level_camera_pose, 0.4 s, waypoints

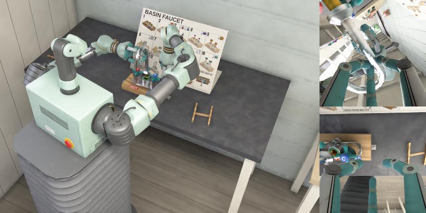R 82 1201 1423, 1 100 0, 56 0 -83, 50, tips 0 -32 146, 29 17 146, -29 17 146. L -31 1138 1487, 90 -5 -44, 44 -1 90, 10, tips 0 18 146, 4 -9 141, -6 -9 142. Base. Camera 2205, 2 71 71, 100 -3 0
R520800606501600500556500417050t500500500i500500500m500500500 L492785622590495456544499590010t500500500i500500500m500500500 B500500500

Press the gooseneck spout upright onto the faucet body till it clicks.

L492785622590495456544499590032t500464475i472523470m529523470
